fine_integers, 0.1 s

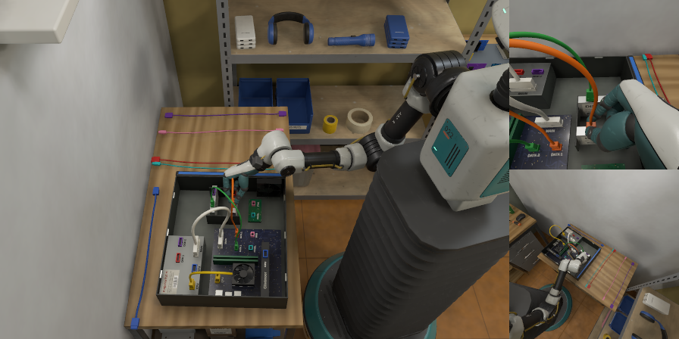R 513 -240 107, 28 48 -83, 80 -59 -8, 0, tips 12 38 124, 17 54 125, 6 45 65, -10 42 59, -22 41 52. Base. Camera 633 455 1215, -16 -57 -81, -96 26 0
51285,-23970,10717,-24494,-12025,-6857,0,1230,3756,12363,1672,5400,12514,648,4463,6455,-984,4157,5854,-2177,4084,5184,0,0,0

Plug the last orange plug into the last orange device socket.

51191,-24074,10501,-24533,-12037,-6793,820,1530,2956,12463,1472,6500,12514,648,4363,6955,-984,4057,6554,-2093,3949,5773,-11,-1,0
